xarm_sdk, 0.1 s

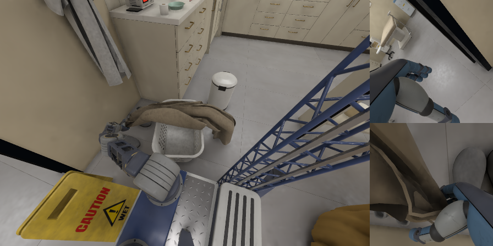R 785 -517 209, 42 -86 -30, -33 16 -93, 58, tips 12 5 104, 17 76 105, 4 74 105, -11 74 102. L 688 135 830, 0 0 -100, -100 0 0, 81, tips 13 10 103, 18 -89 104, 3 -89 105, -11 -90 102. Head -71 54. Camera 85 -69 1116, 18 -55 -81, -95 -32 0
right.set_servo_cartesian([784.5, -517.0, 209.1, -107.6, -12.7, -149.9])
right.set_gripper_position(612)
right.move_thumb(12.4, 4.6, 104.4)
right.move_index(17.3, 76.3, 105.1)
right.move_middle(3.6, 74.2, 105.1)
right.move_ring(-10.6, 74.0, 102.0)
left.set_servo_cartesian([687.7, 135.0, 830.2, 179.9, 0.0, -90.0])
left.set_gripper_position(850)
left.move_thumb(12.6, 10.3, 103.3)
left.move_index(17.8, -89.0, 104.3)
left.move_middle(3.4, -89.5, 105.3)
left.move_ring(-10.6, -90.1, 102.1)
head.move(-71.5, 54.4)

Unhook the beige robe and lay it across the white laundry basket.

right.set_servo_cartesian([784.4, -517.0, 209.5, -107.7, -12.7, -149.9])
right.set_gripper_position(603)
right.move_thumb(12.4, 2.6, 104.4)
right.move_index(17.4, 73.8, 105.4)
right.move_middle(3.6, 73.2, 105.1)
right.move_ring(-10.6, 76.0, 102.0)
left.set_servo_cartesian([687.6, 134.9, 830.3, 179.9, 0.0, -90.0])
head.move(-71.3, 54.2)
